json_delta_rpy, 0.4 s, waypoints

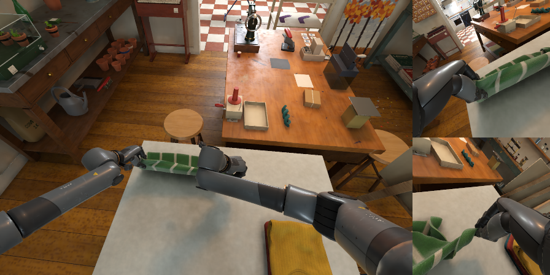R 496 -108 858, -2 -1 -100, 36 -93 1, 0, tips 13 36 124, 24 50 125, 6 54 126, -13 48 121. L 540 262 859, -2 -26 -97, -99 16 -3, 0, tips 16 -37 125, 24 -52 125, 6 -54 127, -13 -47 121. Base. Head 0 52. Camera 126 0 1567, 62 0 -79, 0 -100 0

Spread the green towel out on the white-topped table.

{"right": {"position": {"x": -50.1, "y": 5.0, "z": -33.6}, "rotation": {"roll": -0.1, "pitch": -0.1, "yaw": -4.1}, "thumb": {"thumb_x": 5.5, "thumb_y": 20.4, "thumb_z": -6.6}, "index": {"index_x": -0.8, "index_y": -10.7, "index_z": -4.3}, "middle": {"middle_x": 0.0, "middle_y": -7.0, "middle_z": -3.1}, "ring": {"ring_x": 0.4, "ring_y": 0.6, "ring_z": -0.1}}, "left": {"position": {"x": -49.6, "y": 5.8, "z": -36.4}, "rotation": {"roll": 0.5, "pitch": -0.5, "yaw": -0.5}, "thumb": {"thumb_x": 2.0, "thumb_y": -21.7, "thumb_z": -7.9}, "index": {"index_x": -1.0, "index_y": 11.4, "index_z": -4.0}, "middle": {"middle_x": 0.0, "middle_y": 9.4, "middle_z": -4.4}, "ring": {"ring_x": 0.5, "ring_y": 0.0, "ring_z": 0.0}}, "head": {"pan": 0.1, "tilt": 0.0}}
